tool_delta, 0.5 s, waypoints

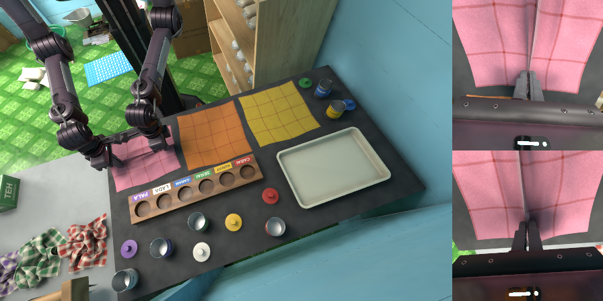R -467 675 277, 0 100 0, 32 0 -95, 4. L -288 675 337, -1 100 0, -32 0 95, 3. Base. Camera 693, -7 91 42, 100 8 0

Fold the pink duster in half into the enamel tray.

R500498449495503500496 L499501449505501500497 B500500500
